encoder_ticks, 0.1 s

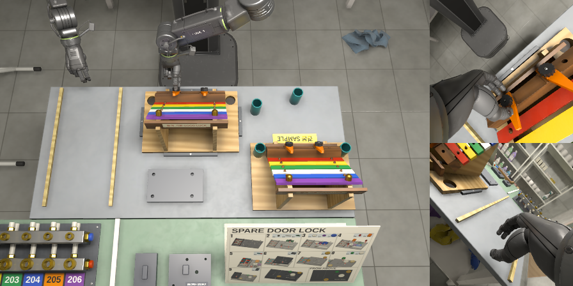R joints -17 72 -2 115 49 -39 23, 449 -374 90, 10 0 -100, 98 20 10, 30, tips 13 18 104, 20 61 105, 5 61 106, -8 34 56, -18 33 50. L joints 86 5 -110 89 71 -69 -88, 502 -50 95, 77 0 -64, 64 1 77, 36, tips 13 -15 104, 20 -64 105, 5 -63 105, -8 -34 51, -18 -33 46. Torso joints 762. Base. Camera 1126 77 1246, -34 1 -94, 1 100 0
1849,2870,2020,3362,2607,1603,2306,30,13,18,104,20,61,105,5,61,106,-8,34,56,-18,33,50,3022,2100,793,3058,2859,1266,1041,36,13,-15,104,20,-64,105,5,-63,105,-8,-34,51,-18,-33,46,762,0,0,2048

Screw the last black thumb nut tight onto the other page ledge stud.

1849,2870,2020,3362,2607,1603,2306,30,13,18,104,20,60,105,5,61,105,-9,33,55,-18,33,49,2935,2249,879,3180,2675,1437,1384,36,13,-15,104,20,-64,106,6,-64,105,-9,-34,52,-18,-33,49,762,0,0,2048
